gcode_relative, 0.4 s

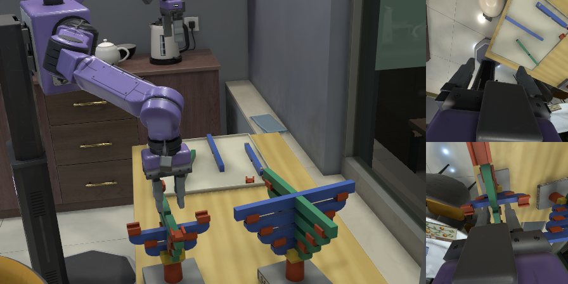R 115 -831 218, 0 0 -100, 99 -13 0, 35. L 421 -54 402, 0 0 -100, 0 -100 0, 94. Base. Camera -189 -1789 772, 36 85 -39, 91 -41 -4

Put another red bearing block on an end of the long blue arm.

T1 G91 G1 X62.3 Y59.2 Z-6.2 A0.0 B0.0 C11.5 S34.5
